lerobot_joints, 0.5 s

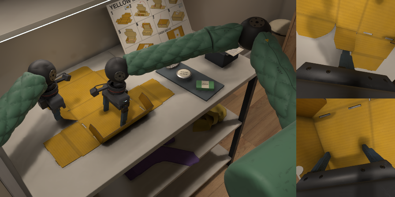R joints 105 29 -102 104 106 -71 -26, 728 36 16, -3 20 -98, 99 13 0, 100. L joints 97 45 -89 98 95 -95 -29, 813 226 55, 0 1 -100, -99 -14 -1, 0. Torso joints 440. Camera 2 328 841, 61 -38 -69, -55 -83 -3
{"right_j1.pos": 104.5, "right_j2.pos": 28.8, "right_j3.pos": -102.1, "right_j4.pos": 104.1, "right_j5.pos": 105.9, "right_j6.pos": -71.5, "right_j7.pos": -25.6, "right_grip.pos": 91, "left_j1.pos": 97.0, "left_j2.pos": 44.8, "left_j3.pos": -89.1, "left_j4.pos": 97.6, "left_j5.pos": 94.9, "left_j6.pos": -95.3, "left_j7.pos": -29.1, "left_grip.pos": 0, "t1.pos": 440.5}

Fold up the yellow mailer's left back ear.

{"right_j1.pos": 103.8, "right_j2.pos": 28.7, "right_j3.pos": -102.5, "right_j4.pos": 104.2, "right_j5.pos": 105.0, "right_j6.pos": -70.5, "right_j7.pos": -25.5, "right_grip.pos": 91, "left_j1.pos": 98.0, "left_j2.pos": 38.1, "left_j3.pos": -89.4, "left_j4.pos": 94.8, "left_j5.pos": 96.2, "left_j6.pos": -94.7, "left_j7.pos": -25.2, "left_grip.pos": 0, "t1.pos": 437.3}
